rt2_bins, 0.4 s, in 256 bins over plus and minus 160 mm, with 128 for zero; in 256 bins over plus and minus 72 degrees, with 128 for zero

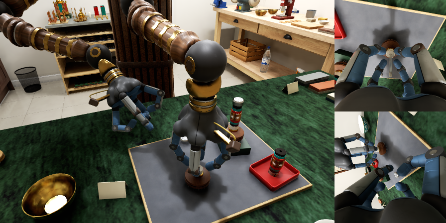R 721 107 122, 53 59 -62, -81 11 -58, 15, tips 0 0 178, 35 0 132, 0 34 132, -34 0 132. L 851 251 93, 1 0 -100, 96 -28 1, 37, tips 0 29 178, 28 0 178, 0 -28 178, -28 0 177. Base. Camera 1256 190 527, -83 -4 -55, -2 100 -3

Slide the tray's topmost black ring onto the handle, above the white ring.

0 128 128 128 128 128 128 236 128 128 128 128 128 128 128 128 128 128 128 128 127 131 197 128 128 128 199 128 129 129 130 128 129 128 127 128 127 128 129 128 128 128
